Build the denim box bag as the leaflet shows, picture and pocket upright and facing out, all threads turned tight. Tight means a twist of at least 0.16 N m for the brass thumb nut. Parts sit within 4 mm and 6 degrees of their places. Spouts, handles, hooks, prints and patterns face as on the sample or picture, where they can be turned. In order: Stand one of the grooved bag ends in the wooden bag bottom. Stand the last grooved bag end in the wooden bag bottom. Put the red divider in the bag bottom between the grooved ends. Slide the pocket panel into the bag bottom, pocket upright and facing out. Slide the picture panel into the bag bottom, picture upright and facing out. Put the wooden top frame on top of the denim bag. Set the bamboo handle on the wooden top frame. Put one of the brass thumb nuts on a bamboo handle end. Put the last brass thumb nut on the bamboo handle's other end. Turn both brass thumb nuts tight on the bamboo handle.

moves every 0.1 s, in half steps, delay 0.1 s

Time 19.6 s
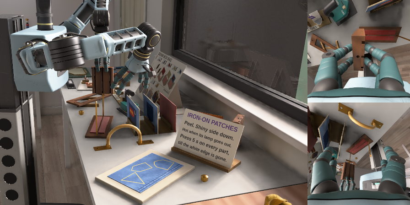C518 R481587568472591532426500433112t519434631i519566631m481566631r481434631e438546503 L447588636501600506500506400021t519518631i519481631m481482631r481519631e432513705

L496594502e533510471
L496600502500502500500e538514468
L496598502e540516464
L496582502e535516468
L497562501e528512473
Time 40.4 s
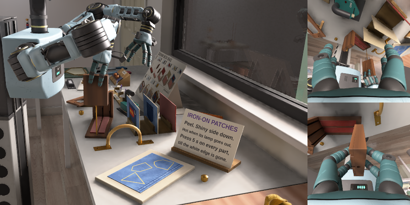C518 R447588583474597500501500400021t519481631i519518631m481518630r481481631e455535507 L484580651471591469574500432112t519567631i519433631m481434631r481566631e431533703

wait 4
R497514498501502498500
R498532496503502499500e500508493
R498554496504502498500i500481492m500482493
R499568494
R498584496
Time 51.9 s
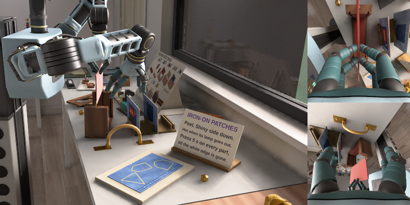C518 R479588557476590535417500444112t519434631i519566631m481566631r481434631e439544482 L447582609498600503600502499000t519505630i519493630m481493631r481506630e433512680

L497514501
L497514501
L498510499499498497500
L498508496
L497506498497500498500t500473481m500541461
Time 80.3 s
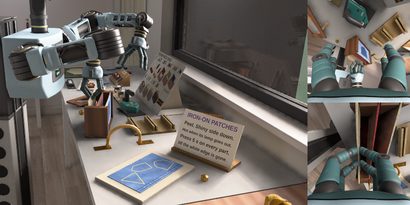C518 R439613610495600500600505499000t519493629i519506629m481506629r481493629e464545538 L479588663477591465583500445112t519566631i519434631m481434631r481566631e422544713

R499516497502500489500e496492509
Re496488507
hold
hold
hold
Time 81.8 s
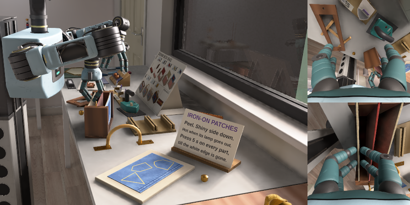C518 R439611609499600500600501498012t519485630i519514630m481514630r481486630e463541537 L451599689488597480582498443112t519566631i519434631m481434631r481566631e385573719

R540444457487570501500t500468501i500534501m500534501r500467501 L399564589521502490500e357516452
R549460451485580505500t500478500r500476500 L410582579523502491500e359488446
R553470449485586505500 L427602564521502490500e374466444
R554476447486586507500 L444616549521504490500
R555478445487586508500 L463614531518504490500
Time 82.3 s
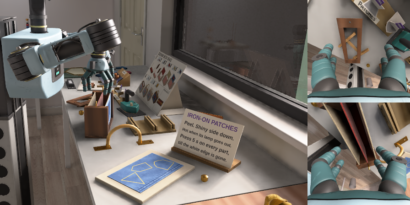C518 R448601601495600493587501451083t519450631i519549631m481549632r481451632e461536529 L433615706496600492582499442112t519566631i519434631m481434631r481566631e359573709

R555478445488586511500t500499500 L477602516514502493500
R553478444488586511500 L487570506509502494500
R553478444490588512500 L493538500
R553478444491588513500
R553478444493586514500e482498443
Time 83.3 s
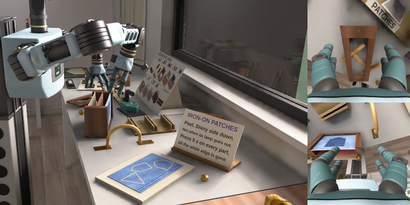C518 R469593581470595503491500400085t519449631i519550631m481551631r481450631e456536508 L430631709500600500581500441112t519566631i519434631m481434631r481566631e354570705

R550478442505586515500
R550480442507586514500
R548480445508580513500e462506444
R534486460506558509500
hold
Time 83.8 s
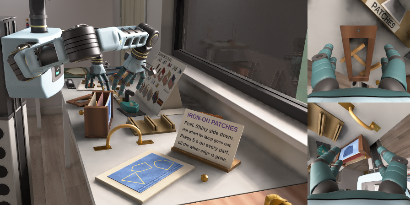C518 R480588569470591528433500426085t519449631i519550631m481551631r481450631e448538493 L430631709500600500581500441112t519566631i519434631m481434631r481566631e354570705

hold
R501498498
hold
hold
hold
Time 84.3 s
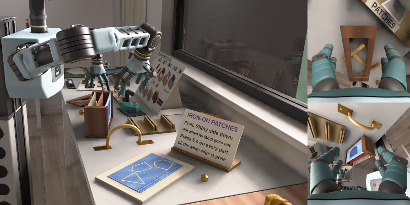C518 R482588567471590531426500433085t519449631i519550631m481551631r481450631e447538492 L430631709500600500581500441112t519566631i519434631m481434631r481566631e354570705

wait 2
Rt500488500i500512500m500512500r500488500 L498520499e506506502
Rt500485500i500516500m500515500r500484500 L498542499500498500500e505506503
Rt500487500 L498558499e508506505
L498558499e510502507
L497542501e511502505
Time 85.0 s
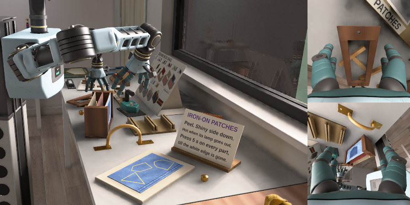C518 R482588567471590531426500432112t519434631i519566631m481565631r481434631e447538492 L430639709500600500581500442112t519566631i519434631m481434631r481566631e355571706

hold
hold
Lt500495500i500505500m500505500r500495500
hold
Lt500495500i500505500m500505500r500495500
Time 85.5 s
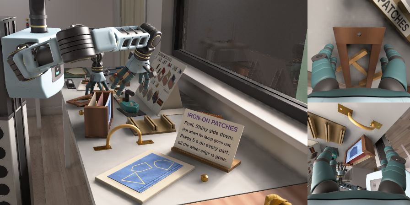C518 R482588567471590531426500432112t519434631i519566631m481566631r481434631e447538492 L430642709500600500581500442109t519562631i519437631m481437631r481563631e355571706

Lt500495500i500505500m500505500r500495500
Lt500495500i500505500m500505500r500495500
Lt500495500i500505500m500505500r500495500
Lt500495500i500504500m500505500r500495500
Lt500495500i500504500m500505500r500496500
Lt500495500i500504500m500505500r500496500
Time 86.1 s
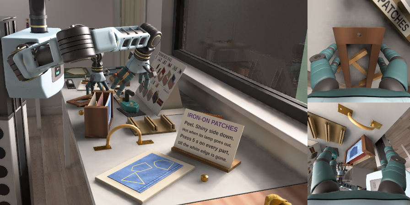C518 R482588567471590531426500432112t519434631i519566631m481566631r481434631e447538492 L430642709500600500581500442093t519554631i519445631m481445631r481555631e355571706

Lt500501500i500499500m500499500r500496500
Lt500493501i500511502m500512502r500489502
Lt500477500i500535499m500535499r500466499
Lt500463496i500556490m500556490r500446490
Lt500460494i500560486m500560485r500441485
L499496497
L499482497
L498464499
L498450499
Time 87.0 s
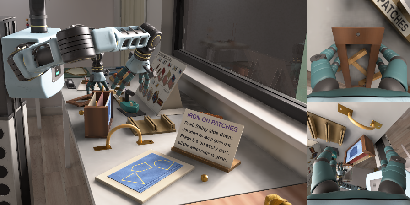C518 R482588568471590531426500432112t519434631i519566631m481566631r481434631e447538492 L430641709500600500581500442086t519550631i519447632m481448632r481550632e355571706

L498442499e496504495
L498440499
L498444499
L498460499
hold
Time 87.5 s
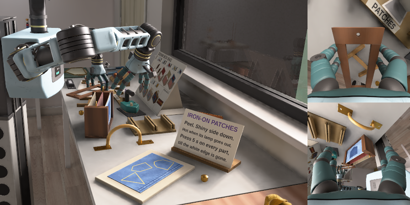C518 R482588567471590531426500432112t519434631i519566631m481566631r481434631e447538492 L430631709500600500581500442086t519550631i519447632m481448632r481550632e354571705

hold
hold
hold
hold
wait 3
L498470496500512500500
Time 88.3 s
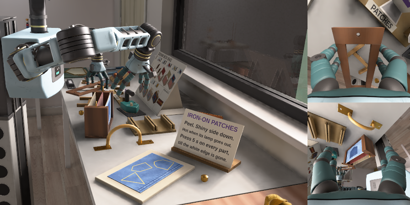C518 R482588567471590531426500432112t519434631i519566631m481566631r481434631e447538492 L430628709500600500581500442086t519550631i519447632m481448632r481550632e354571705

L499440494500524500500e503500502
L500408481500542500500
L505392467500556500500e515474514
L518394454501570503500e531454530
L535408444501578503500
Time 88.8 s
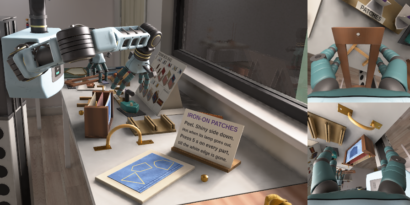C518 R482588567471591531426500432112t519434631i519566631m481566631r481434631e447538492 L431612705500600500562500421086t519550631i519447632m481448632r481550632e355568707

L555432431499582502500
L570454419499582502500
L578472403499578502500
L580484390499576502500
L575490375498570499500
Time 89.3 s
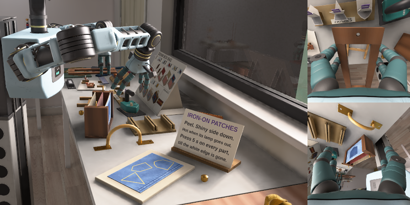C518 R482588568471591531426500432112t519434631i519566631m481566631r481434631e447538492 L444603690499600501512501401086t519550631i519447632m481448632r481550632e376562717

L566492364498566499500
L551494356498562499500
L539494353497562501500
L525494349497560501500e661484477
L513494348497560501500e659480461
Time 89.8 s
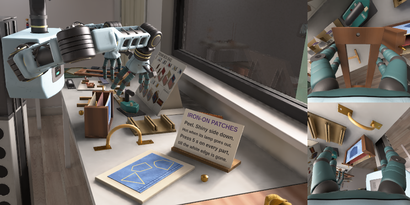C518 R482588567471591531426500432112t519434631i519566631m481566631r481434631e447538492 L456601662499600501468501405086t519550631i519447632m481448632r481550632e408560719

L499494349498560499500e653472445
L484494349498562499500e648476432
L469494350498564499500e641478416
L457494354497568501500e631476402
L445492366497572501500
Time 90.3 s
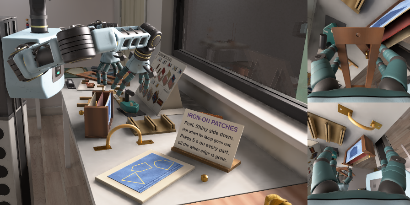C518 R482588567471591531426500432112t519434631i519566631m481566631r481434631e447538492 L454600635500600502435501424086t519550631i519447632m481448632r481550632e432556710

L440492377499574502500
L449492385499576502500
L463494385499576502500
L484494379497576501500
L499498377497574501500
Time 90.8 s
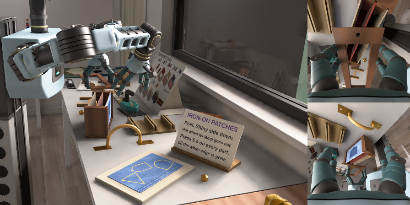C518 R482588567471591531426500432112t519434631i519566631m481566631r481434631e447538492 L445599609500600502404500471086t519550631i519447632m481448632r481550632e456551683

L506516396497560501500
L505536427498542499500
L501538458498524499500
L499528483
L499514494
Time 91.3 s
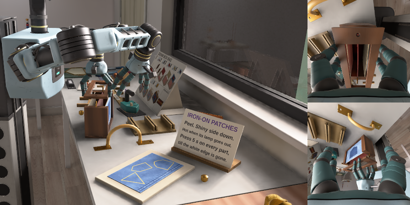C518 R482588567471590531426500432112t519434631i519566631m481566631r481434631e447538492 L446604594500600502400500500086t519550631i519447632m481448632r481550632e462554668

hold
hold
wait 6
L498500503
hold
hold
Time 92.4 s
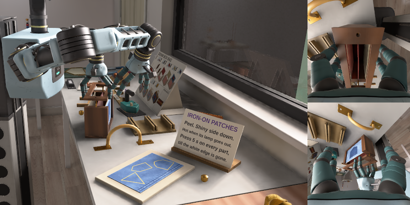C518 R482588567471590531426500432112t519434631i519566631m481566631r481434631e447538492 L447605594500600501400500500086t519550631i519447632m481448632r481550632e462554668

hold
hold
L499502504
L499506504503500499500
L499510504
L501512503
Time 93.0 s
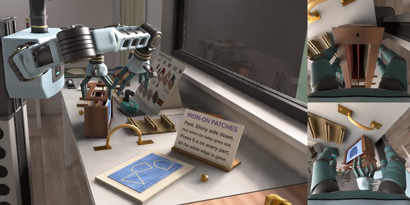C518 R482588567471590531426500432112t519434631i519566631m481566631r481434631e447538492 L447606595500600502400500500086t519550631i519447632m481448632r481550632e462555668

L499512502
L499512502
hold
hold
hold
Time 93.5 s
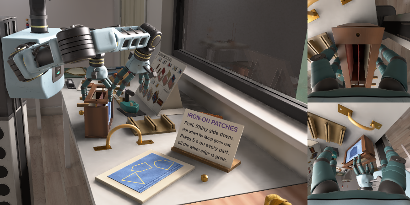C518 R482588567471590531426500432112t519434631i519566631m481566631r481434631e447538492 L447608595500600502400500500086t519550631i519447632m481448632r481550632e462556668

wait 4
L497508501
L497518501t500461495i500559486m500559486r500443486
L497526501500498500500
L497526501
L497518501
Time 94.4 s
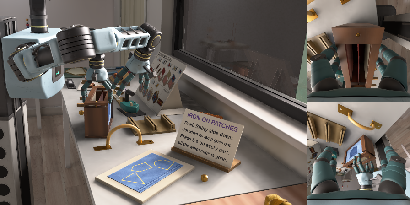C518 R482588567471590531426500432112t519434631i519566631m481566631r481434631e447538492 L447611595500600502400500500086t519550631i519447632m481448632r481550632e463557668

L499510502
hold
hold
L496502502500500500500
hold
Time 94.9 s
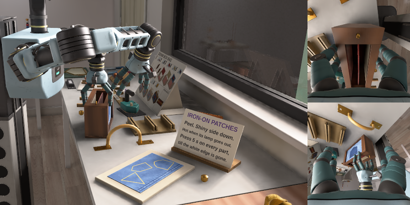C518 R482588567471590531426500432112t519434631i519566631m481566631r481434631e447538492 L447612595500600502400500500086t519550631i519447632m481448632r481550632e463558668

hold
R494516501494480494500t500506500i500494500m500494500r500506500 L499502502t500470498i500546494m500546493r500456493
R490534501489458488500t500512500i500488500m500488500r500512500 L499502502500500500500t500490501i500516501m500516501r500485501
R487548501486440481500t500511500i500488500 Lt500501500i500499500m500499500r500501500
R487554501485432478500t500511500i500489500m500490500r500511500 Lt500503500i500497500m500497500r500503500
R487558501488428475500t500511500i500489500m500490500r500510500 Lt500505500i500495500m500495500r500505500
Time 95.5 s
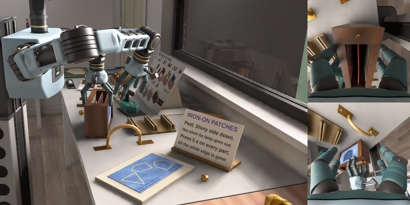C518 R480594567472594518447500415092t519446631i519554631m481554632r481445632e450539496 L447613595500600502400500500092t519553631i519445631m481445631r481553631e462558668

R486558500490428475500t500511500i500488500m500490500r500511500 L497494501t500515500i500489500m500488500r500514500
R484558499491428473500t500511500i500489500m500490500r500510500e510504514 L497468501i500490500
R484556499494428472500t500511500i500489500m500490500r500510500e506504509 L499442504500496500500t500509500i500493500m500493500r500509500e498466503
R484556499496428473500t500511500i500489500m500490500r500511500 L510430521504476501500r500503499
R484556499500428474500t500511500i500488500m500490500r500511500 L521432540509452501500t500499500
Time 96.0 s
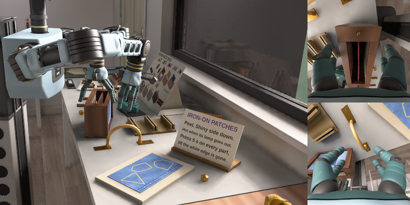C518 R478606566485599501495501400059t519463632i519539631m481540632r481460632e452540498 L447606596500600502400500496112t519567631i519434631m481434631r481566632e462554669

R484558499502430475500t500512500i500488500m500489500r500511500 L533448555512430503500
R485554497504434476500t500505500i500489500m500488500r500512500 L540464567514420504500
R489538498505452482500t500505499i500495499m500493499r500506499 L542474571516414505500
Ri500496499m500494499r500506499 L544480572514412507500
Rt500505499i500495499m500495499r500505499 L542482571514412507500
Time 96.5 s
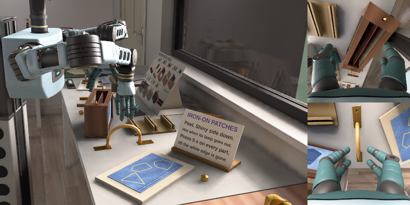C518 R476616566499600500534501406036t519474631i519526631m481527631r481473631e452544495 L455598608493599509416499446112t519566631i519434631m481434631r481566631e458550679

R497502501t500511497i500485496m500485496r500515496 L544482572513412509500
Rt500503499i500495499m500494499r500506499 L543482573512414510500
Rt500497501i500502501m500501501r500498501 L543482573508414513500e465498556
Rt500494502i500507502m500506502 L543482573508414513500e465500554
L543482573506414513500e462496551
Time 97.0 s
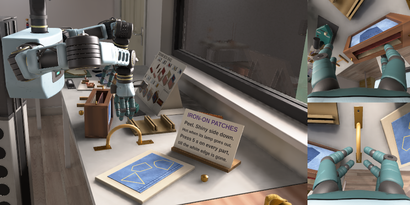C518 R476616566500600501535501406029t519477631i519522630m481522631r481478631e451544495 L464595622479598508462499408112t519566631i519434631m481434631r481566631e451550690

L543482573505412515500
Rr500499500 L544482575502412516500
L543482573500412514500
L543484573500414514500
L542484575497414515500
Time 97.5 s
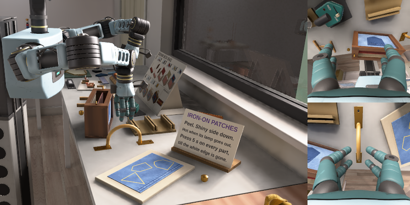C518 R476616566500600501535501406032t519476631i519524631m481524631r481476631e451544495 L473591637469595492522499402112t519566631i519434631m481434631r481566631e443551700

L542484575496414514500
L540482574494414513500
L537484567493420510500
L526488548495442508500
L513494528
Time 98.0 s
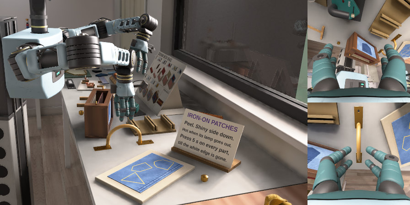C518 R476616566500600501535501406032t519476631i519524631m481524631r481476631e451544495 L481588651471591470571500429112t519566631i519434631m481434631r481566631e434553708

hold
hold
L498498499
L498498499501500498500
hold
hold
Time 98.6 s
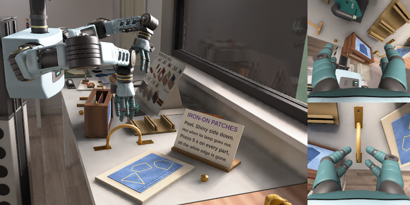C518 R476616566500600501535501406032t519476631i519524631m481524631r481476631e451544495 L482588652472591468575500433112t519566631i519434631m481434631r481566631e433553709

hold
hold
L497498498
L496498495
hold
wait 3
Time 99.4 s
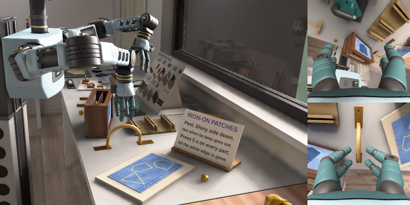C518 R476616566500600501535501406032t519476631i519524631m481524631r481476631e451544495 L481588652472591469575500433112t519566631i519434631m481434631r481566631e433553709

R498520499498500499500t500502500i500498500m500497500r500503500
R497542498t500506499i500491498m500491498r500509498
R497556498t500502499i500497499m500497499r500503499e512516510
R497558498t500507498i500490497m500490497r500510497
R497542501t500501500i500499500m500498500r500502500
Rt500506499i500492498m500491498r500509498
